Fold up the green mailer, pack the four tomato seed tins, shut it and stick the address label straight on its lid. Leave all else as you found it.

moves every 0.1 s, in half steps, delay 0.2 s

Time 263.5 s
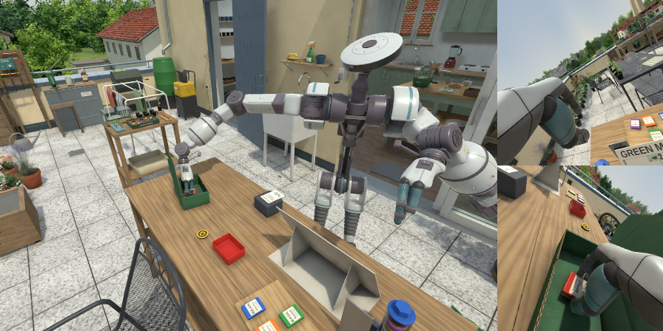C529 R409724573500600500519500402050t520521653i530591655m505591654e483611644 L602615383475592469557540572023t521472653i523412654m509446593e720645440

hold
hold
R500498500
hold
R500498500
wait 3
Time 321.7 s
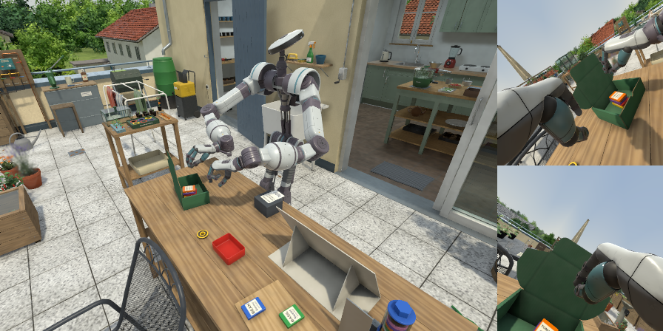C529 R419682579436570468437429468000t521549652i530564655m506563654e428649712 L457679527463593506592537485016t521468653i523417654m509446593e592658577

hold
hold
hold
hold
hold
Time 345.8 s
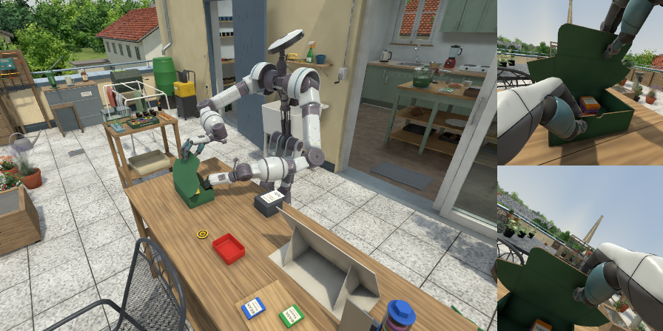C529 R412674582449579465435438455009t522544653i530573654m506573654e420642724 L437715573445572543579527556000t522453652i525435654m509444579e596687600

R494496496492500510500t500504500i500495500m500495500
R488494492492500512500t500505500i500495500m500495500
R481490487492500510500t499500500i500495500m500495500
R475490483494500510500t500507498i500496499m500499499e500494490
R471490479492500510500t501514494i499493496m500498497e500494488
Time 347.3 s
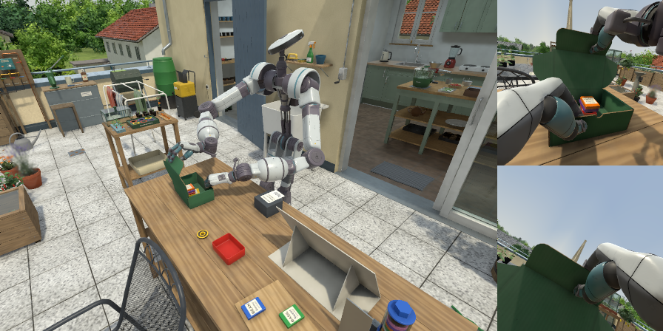C529 R392671568429549450459413472000t521548653i530567654m506568654e425646716 L437715573445572543579527556000t522453652i525435654m509444579e596687600

R490508494
Lt499488496i503516493
R498502500498500502500
hold
hold
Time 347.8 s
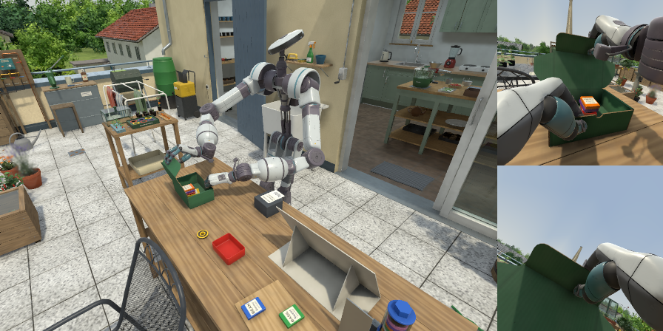C529 R390673566426543448464410475000t521548653i530567654m506568654e427647714 L437715573445572543579527556000t522453652i525435654m509444579e596687600

R498496502504500494500t501512496i500493497m500497498e492488504
R500492504510500488500t500503499i500498499m500499499e486480511
R502486506515500479500t500499500i499500500m501500500e483474515
R510484508519500471500t500499500i500501500m500501500e481472515
R517480513521500467500t500499500e479468517
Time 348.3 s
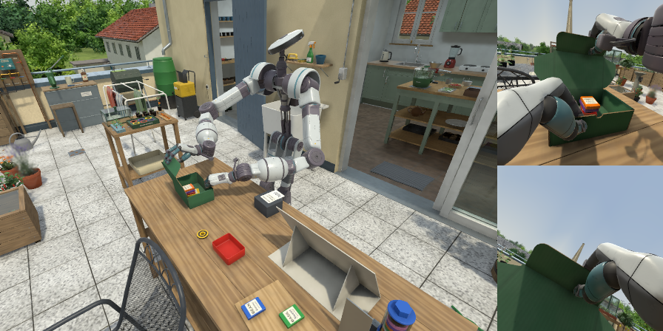C529 R390672567429550451459413471001t521548653i530569654m506569654e425645714 L437715573445572543579527556000t522453652i525435654m509444579e596687600

R523478517521498469500i500501500m500501500e481466515
R527466517517498475500t500497500i500503500m500504500e482466513
R531456519513500481500t500495500i500506500m500505500e484468511
R533450521510500488500i500504500e484472511
R533448519506500492500e486474511
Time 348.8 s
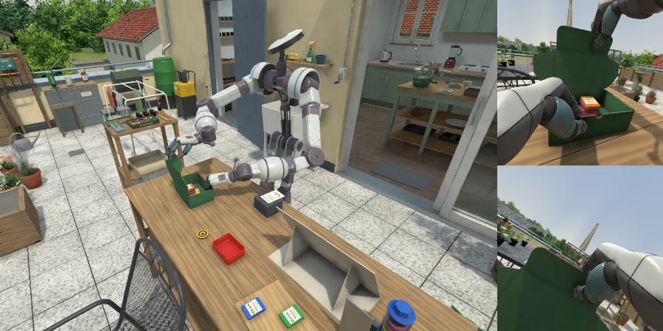C529 R396665572445574462439433458009t521543653i530573654m506573654e420636719 L437715573445572543579527556000t522453652i525435654m509444579e596687600

R525454517504500496500e490478508
R517462513504500496500e492480504
R508480506
R504494502
hold
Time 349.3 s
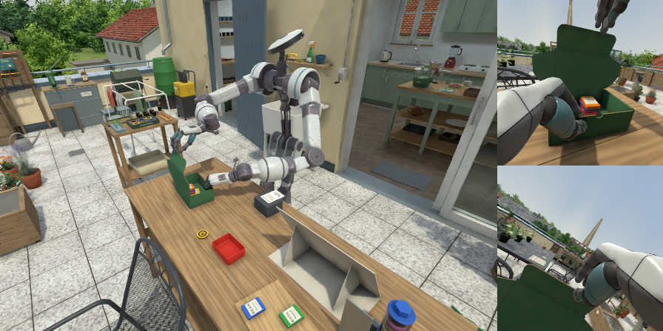C529 R402655576449578464436438455014t521541653i530575654m506575654e417631720 L437715573445572543579527556000t522453652i525435654m509444579e596687600

hold
R500498498
hold
R500498498
R498498498
Lt498488496
hold
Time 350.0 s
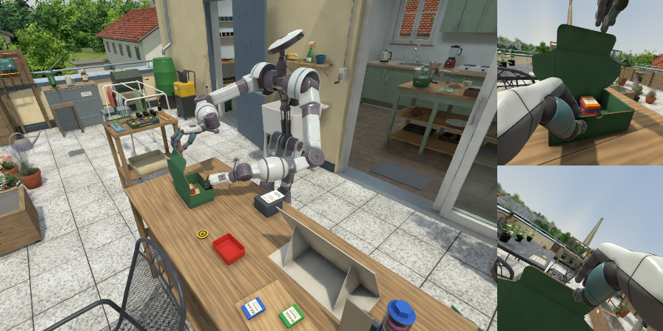C529 R402655576449578464436438455014t521541653i530575654m506575654e417631720 L437715573445572543579527556000t522454652i525435654m509444579e596687600

hold
R504500502500502498500t500504500i500497500m500497500
R506500502502502496500t500506500i500496500m500496500
Rt500506500i500496500m500496500
Rt500505500i500496500m500495500
R500504502t500505500i500496500m500495500
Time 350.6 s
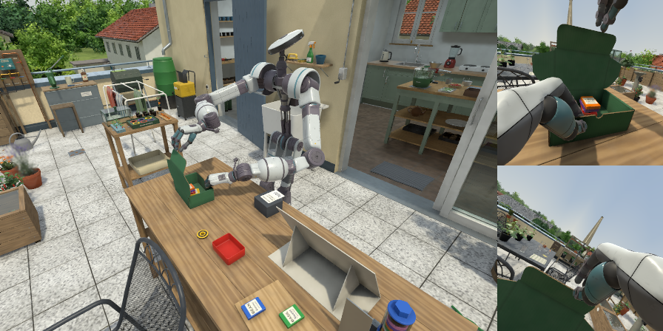C529 R403654576450579465435439455006t521545653i530572654m506572654e417631720 L437715573445572543579527556000t522454652i525435654m509444579e596687600

R498504500t500505500i500495500m500495500
R496508498t500501500i500499500m501500500
R496510496t500507497i500495498m500498499
R496514496t501515494i500490496m500495498
R496512496t502522491i499485494m500492497
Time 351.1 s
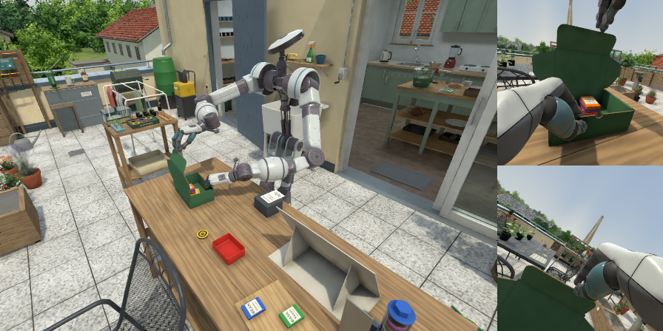C529 R403656576450580466434439455000t522551653i530567654m506566654e418631720 L437715573445572543579527556000t522454652i525435654m509444579e596687600

R498510498t502515495i499489496m500496498
Rt501507498i500494498m500499500
R498504500t503513495i500489496m500497499
Rt503521492i500484494m501494498
R498504500m501494497
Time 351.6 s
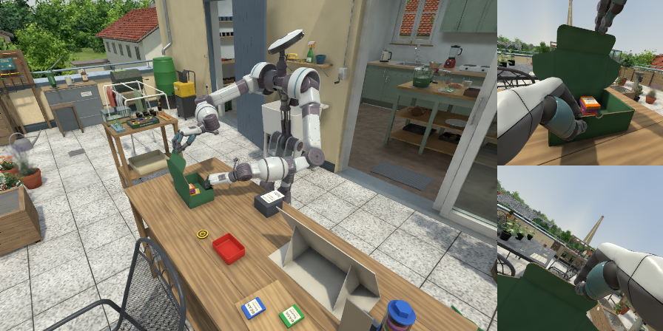C529 R402657575450579465435439455000t521554652i530566654m506563654e418632719 L437715573445572543579527556000t522454652i525435654m509444579e596687600

R502510504
R508518508
R512522512500502502500e500508506
R514524511e500508506
R514526511498500502500e502512508
R517530513498500502500
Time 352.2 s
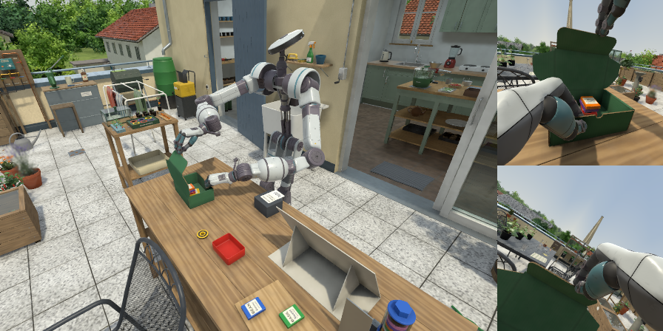C529 R405660577449579465435438455000t521555652i532566655m506563653e418633720 L437715573445572543579527556000t522453652i525435654m509444579e596687600

R516534511498500504500
R512536510498500504500t503517493i498487494m500496498
R506526506t502512495i498490496m500497499
Rt502508497i498493497m500499499
Rt501503499i499496499m500499500
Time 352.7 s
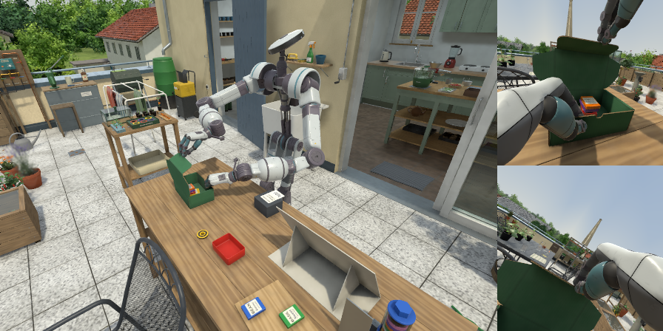C529 R409667580447576464437436456000t521555652i531566655m506563653e419638723 L437715573445572543579527556000t522453652i525435654m509444579e596687601

Rt501503499m500500501
R498508500
R502520502498502500500
R506536504498500502500i499496498m500499499e504516504
R504546504498500504500e506520504
R500546502496500504500e508522502
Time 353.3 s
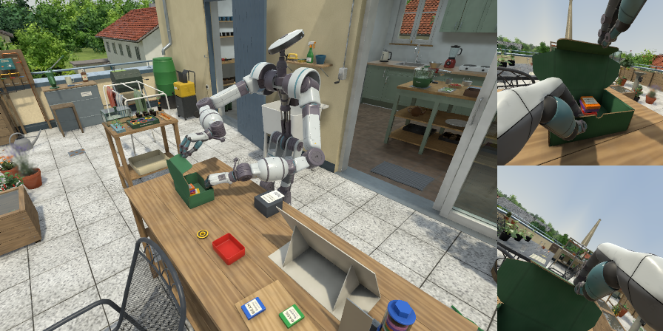C529 R409669581446576464437435457000t521553653i530566655m506564654e420639723 L437715573445572543579527556000t522454652i525435654m509444579e596687601

R496546498496500504500e510524502
R492548496496500504500e510522500
R488546492496500504500m500499500
R484542491496500504500t501505499
R480538489498500504500t501506498i500495498m500499500
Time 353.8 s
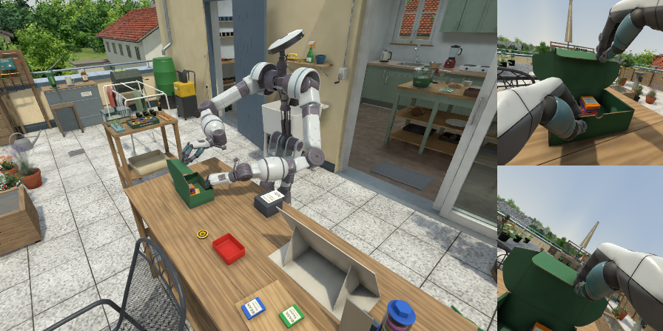C529 R409679580443573461440431459000t521553653i530566655m506564654e421644723 L437715573445572543579527556000t522454652i525435654m509444579e596687600

R482532489498500504500t502507498i500494498
R498512498 Lt497488496
R518496511t502508497i499493498m500498499e496498506
R537486525e494496512
R549488534t502509497i499492497e495502518
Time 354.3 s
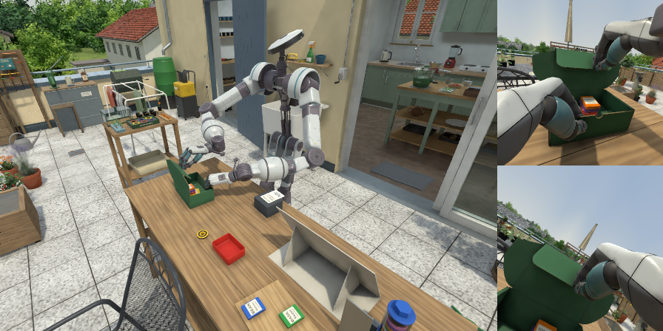C529 R408685579441570460442429460000t521554653i530567655m506564654e423648723 L437715573445572543579527556000t522454653i525435654m509444579e596687600

R558484540t502510497i500491497m500498499e495506520
R558480540t502508497i500493497e497504516
R539484525t501501499i500498499m500501500
Rt501500499
Rm501500500
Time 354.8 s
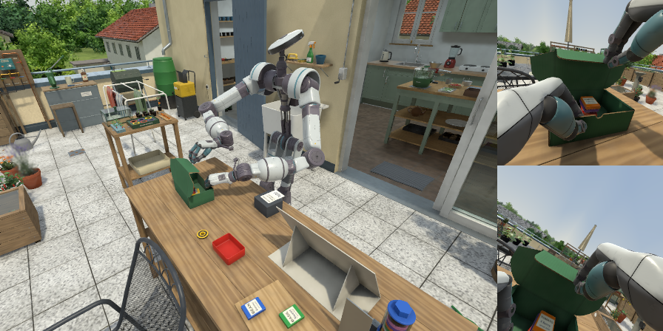C529 R420680588441570459442429460000t521554652i530566655m505563654e422649727 L437715573445572543579527556000t521454653i525435654m509444579e596687600

hold
hold
hold
R500502502
R500502504
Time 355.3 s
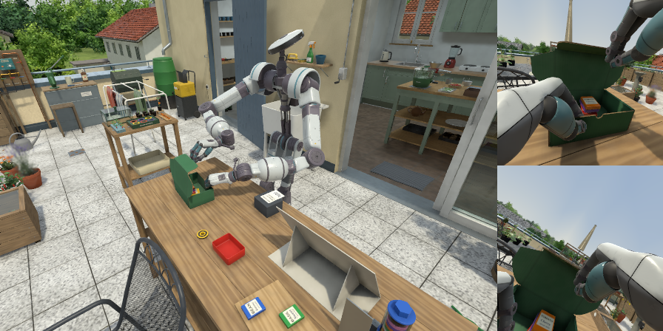C529 R421680588441570460442429460000t521552652i530566655m506564654e422649727 L437715573445572543579527556000t521454653i525435654m509444579e596687600

hold
hold
hold
R489504526492502490500t501500500i501500500m499502500 Lt499494498i502508497
R476506553483504481500t500492501i500508501m499509501e489512564 Lt499500500i500501500
R467508569479506475500t500483501i500516501m500512501e487512581 Lt500501500i500499500
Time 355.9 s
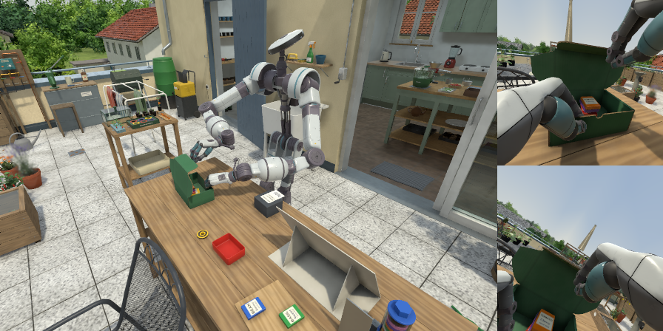C529 R420680590443571459440430462000t521552652i530566655m506564654e422649730 L437715573445572543579527556000t522454653i525435654m509444579e596687600

R467506569479506475500t500481500i500517500m500515500e489508580 L500498502
R469508565479506475500t500487500i500510499m500512500e493508582 L500492498t500501500i500500499
R468506559479506475500e495506578 L504482494t500501500i500499500
R466506553479506475500e497504572 L508464488t499505500i499495500m500500501
R464508545481506475500t501500500i499500500 L513450481502498500500t499510500i498489500m500499504
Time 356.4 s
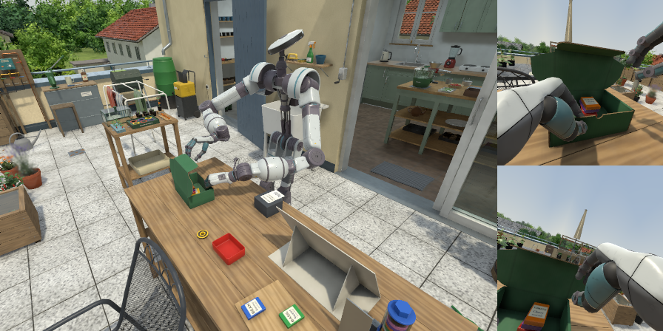C529 R412682607457574448423440478031t521532653i531584654m506583654e419652751 L438713573445572543579527555000t522456653i525433654m509444579e596686600

R461504536481506477500 L521440463506490502500t500512500i498486500m500501508
R459502528479506477500 L528438443512480504500t500508500m500501505
R459502522479504475500e502498542 L529446431518474503500t500503500i499494501m500501507
R459504518479504475500e499494536 L527450429518470503500m500502505
R457500518481506475500 L519456429516470503500m500501505
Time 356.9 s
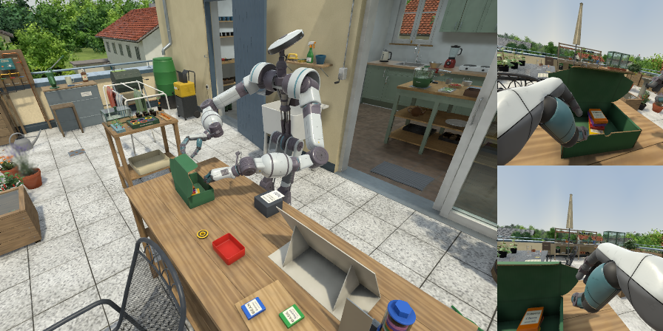C529 R404683615470572437412454491032t521532653i530584654m506584654e419653763 L442699564440568541572525564016t521468653i523418654m509445586e600684597

R459504518481506475500 L509464430516470503500m500500503
R457502518479506477500 L503468430518470503500
R457504518479506477500 L501472430518470501500
R457502518479506475500e503496528 L499476432516470501500
R457502514479506475500 L497476430516470503500
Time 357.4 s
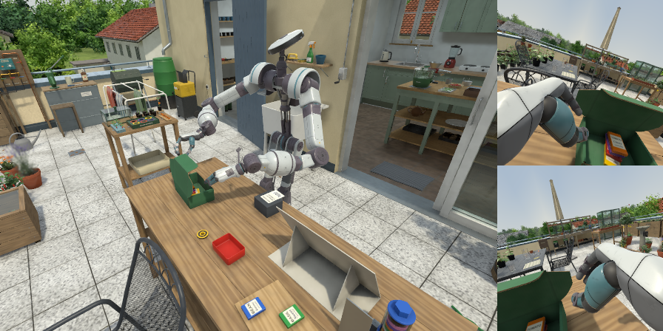C529 R392683619483564425403477503032t522532653i530584654m506584654e420652774 L446688543427559533549512586016t521468653i523416655m509446592e599685598

R450506506481504477500 L491478428516472503500
R446514496483504479500 L481486427516472501500
R439518476487504484500e499506478 L453500434510480502500
R438524460494502492500e496506458 L434516447504488500500
R448522460e496506456 L436520462
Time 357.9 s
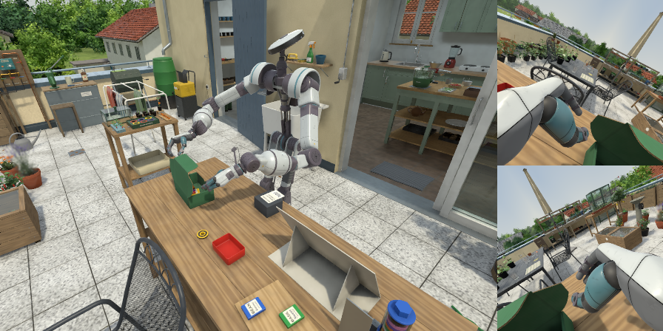C529 R381685620492554417400497508032t522532653i530584654m506584654e421652777 L444683526419553524529501596016t521468653i523416655m509446592e590686599

R467514471498502500500e499506468 L455516478
R487504486e501504482 L478506491
Re502502494 L494500500500498500500
hold
hold
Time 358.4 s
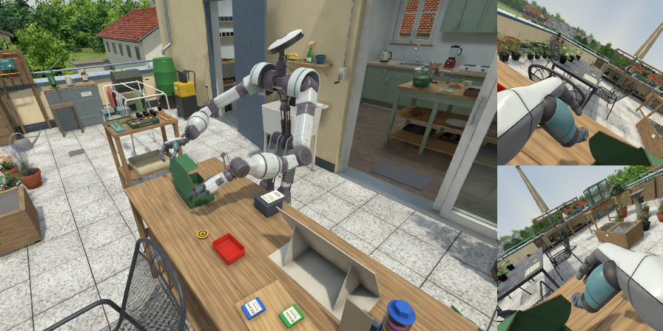C529 R371689612492553415400500509032t522532653i530584654m506584654e420654769 L432687518418553522526500596016t521468653i523416655m509446592e575682598

hold
hold
L500502500
R500500498 L500506502
hold
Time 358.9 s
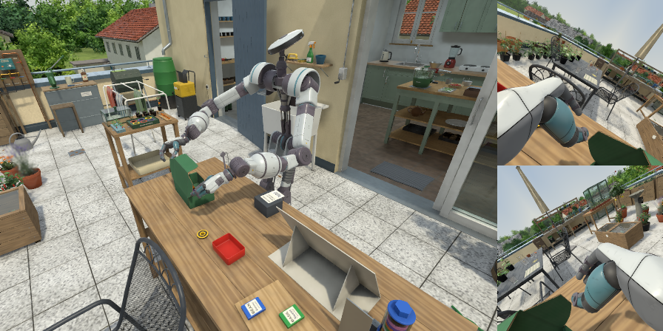C529 R371689612492553415400499509032t522532653i530584654m506584654e420654769 L432687518418553522526500597016t521468653i523416655m509446592e575682598

hold
L500500498
hold
R502500498 L498500502
R521500469500492500500 L481498527500510500500
R541500434502484500500 L458496556500520500500
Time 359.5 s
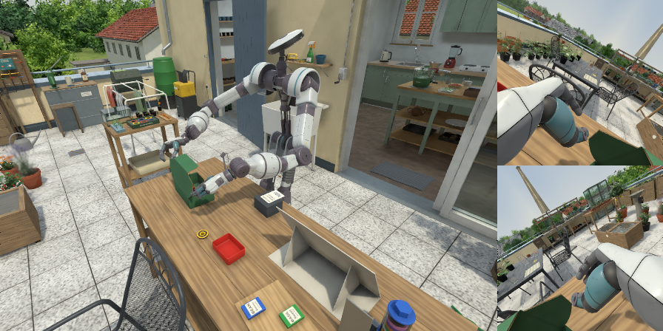C529 R371689612492553415400499509032t522532653i530584654m506584654e420654768 L432688518418553522526500597016t521468653i523416655m509446592e575683599

R541500434502486500500e498500454 L456496556498518500500e486492495
R524500459500492500500 L471500535500512500500
R509502486500496500500 L489502516
hold
hold
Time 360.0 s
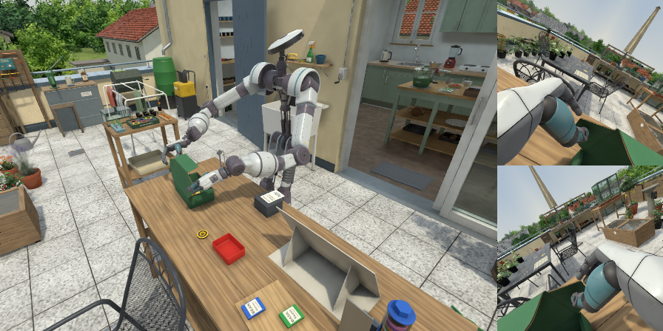C529 R379689601499553415400499501032t522532653i530584654m506584654e420654760 L425687528421554530536500593016t521468653i523417655m509446592e572681598

R500500500
hold
hold
hold
L502498500
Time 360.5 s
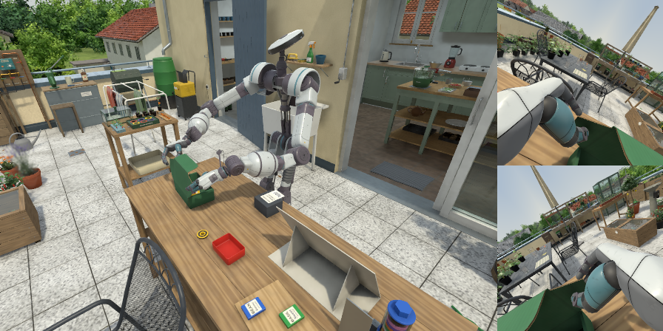C529 R379689600500553415400499500032t522532653i530584654m506584654e420654760 L424687529421553531537500593016t521468653i523417655m509446592e572681598

hold
hold
L500502500
hold
Rt500502500i500498500m500497500 Lt500498500i500503500
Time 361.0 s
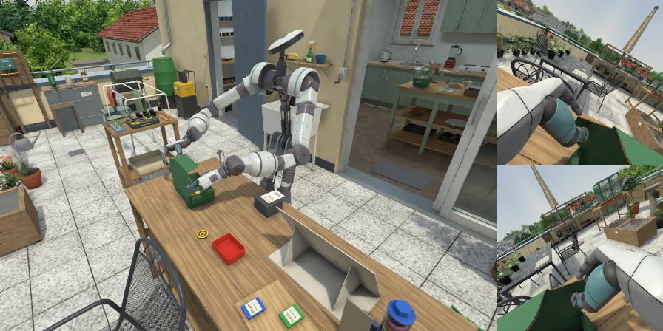C529 R379689600500553415400499500032t522532653i530584654m506584654e420654760 L424687529421553531537500593016t521468653i523417655m509446592e572681598

Rt500504500i500496500m500495500 Lt501496500i501505500
Ri500496500m500495500 Li501506500
Rt500503500i500496500m500495500 Lt500496500i500505500
Rt500503500i500496500m500495500 Li500505500
Rt500503500i500496500m500495500 Lt500497500i501505500
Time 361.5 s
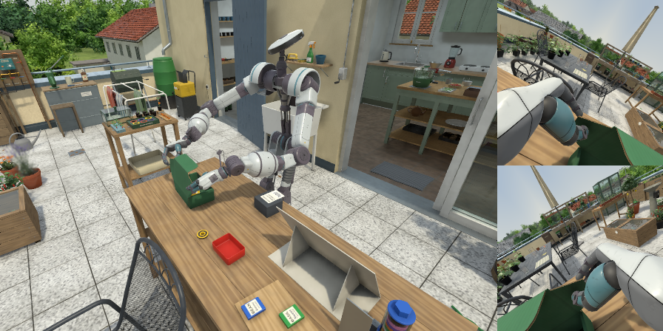C529 R379689600500553415400499500023t522536653i530579654m506578655e420654760 L424687529421553531537500593009t522464653i523423655m509446593e572681598

Rt500503500i500495500m500495500 Lt500497500i501506500
Rt500503500i500495500m500495500 Lt500496500i501505500
Rt499503500i500495500m500494499 Lt500496500i501506500
Rt499504500i500495500m500499499 Lt500496500i501506500
Rt500499500i500495500 Lt500496500i500505500
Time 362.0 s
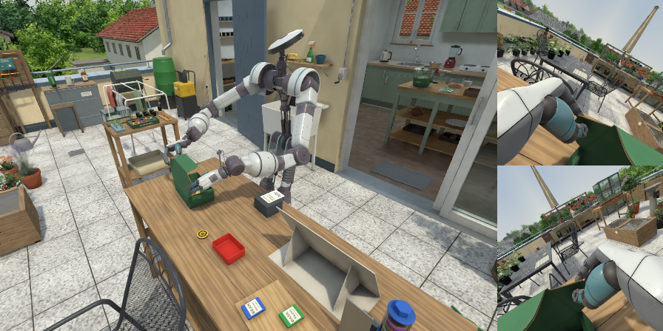C529 R379689600500553415400499500012t522539653i529573655m506572655e420654760 L424687529421553531537500593002t522460653i525430655m509446593e572681598

Ri500495500m500501500 Lt500496500
Rt500501500i500499500m500499500 Lt500497499i500505498
Rt500506499i500499499m500498499 Lt500493498i501507498m500500497
Rt501509498i500497498m500497499 Lt501489497i502509497m500501496
Rt501510498i500496498m500496499 Li501506498m500500496
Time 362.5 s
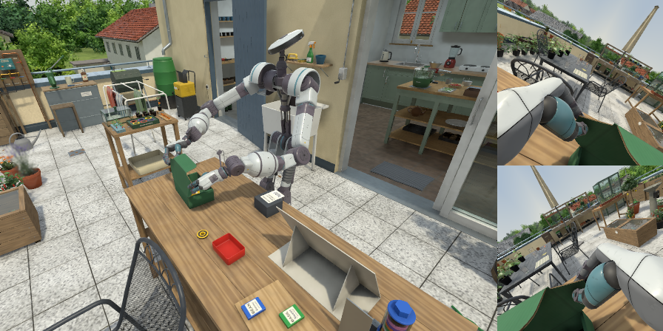C529 R379689600500553415400499500008t521541653i529567654m505572655e420654760 L424687529421553532537500593000t522459654i525437655m509446592e572681598

Rt501508498 Lt500486496i501508497m500500496
Ri500498499m501495498 Lm500500496
Rm501494498
Rt500507498i500498500 Lt501488497m500500496
Rm500495498
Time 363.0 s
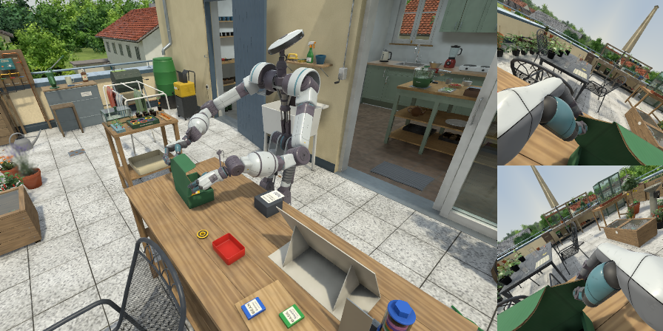C529 R379689600500553415400499500003t522544653i530564653m506571655e420654760 L424687529421553532537500593000t522457653i525437655m509446585e572681598

Lt501489497m500500496
hold
R500500504 Lm500499497
hold
hold
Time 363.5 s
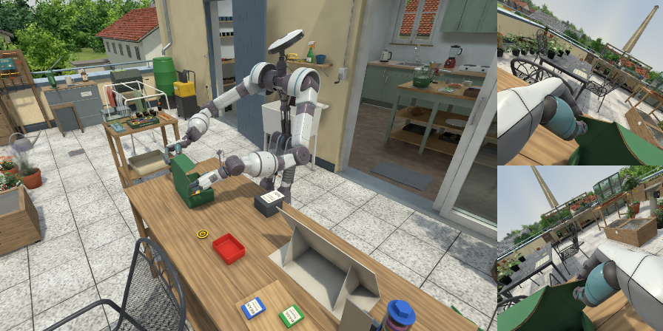C529 R379689600500553415400499500003t521544653i530563653m506571655e420654760 L424687529421553532537500593000t522456653i525437655m509446580e572681598

hold
R512502508500508500500 L510502508500492502500
R524504511500516500500 L519502519500484502500
R533506513500520500500t501508498i500497499m500495498 L523504527500480500500
R532504509500520500500 L519502529498480500500
R534506503500520500500e515524481 L513502532498480500500
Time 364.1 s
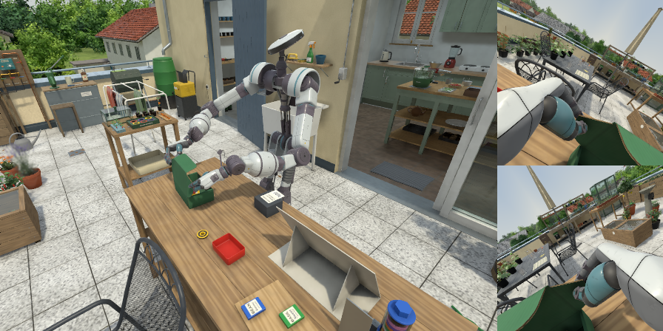C529 R382689601496553415400499505003t521544653i530563653m506571655e422657760 L426687531420553528532500595000t522456653i525437655m509445579e574684601

R536506497500520500500e515522473 L507506536500482500500
R540506490500518498500 L503504538500482500500
R540506486500518498500 L502506540500480500500
R537506483500520500500 L496504540500480500500
R533506481500520500500t501504499i500494498 L492504540500480502500e472530563
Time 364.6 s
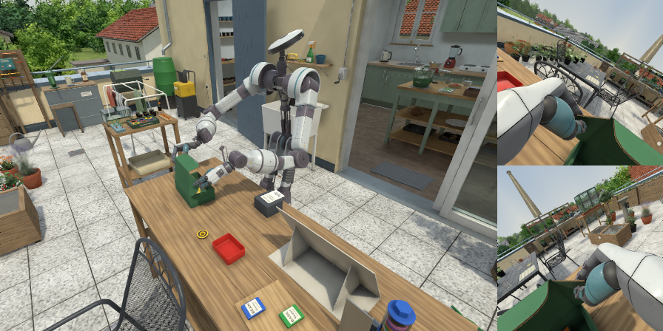C529 R389690603481553417403499522000t522546652i530564654m505569654e426663756 L431688537416553513515500599000t521453652i525435655m509445579e574695614

R531506477500520500500i500495498m500499499 L487502539500482500500e474522553
R529506475500518500500 L485502537500482500500e474518547
R527506473500518500500 L483500533500482500500e472512541
R523506473500518500500 L483502531500482500500e473510535
R519508477502514500500 L485502525500486500500e481506523
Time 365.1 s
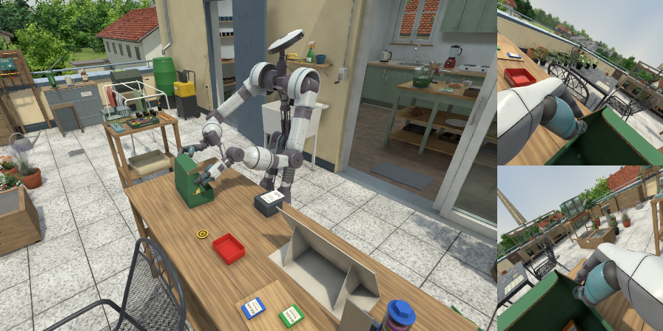C529 R397690599465552422409500541001t524545653i530567654m506566653e433671742 L430689546415553496496500600000t522455653i525435655m509445579e567703631

R515514485502510500500t498506498 L491508518500490500500e492504512
R514518493 L499512516e510502500
R518526499 L505520518e526502489
R520534505 L511528518e541502480
R522540507 L515536519502502500500e549502476
